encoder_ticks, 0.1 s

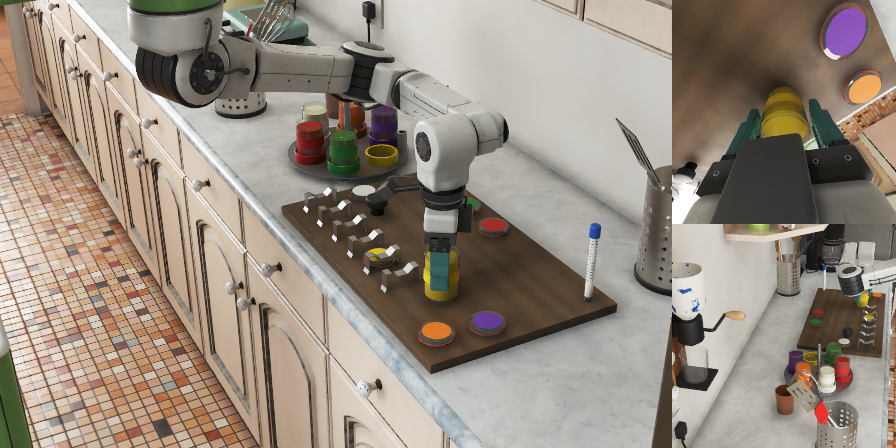R joints -20 74 93 111 -73 -93 -56, 646 -242 963, 0 0 -100, -56 -83 0, 69. Torso joints 489. Base. Camera -71 -1427 1824, 36 79 -49, 90 -43 -3
1818,2885,3110,3306,1213,995,1410,69,489,0,0,2048

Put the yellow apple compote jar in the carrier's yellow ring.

1819,2885,3110,3307,1214,994,1408,29,489,0,0,2048
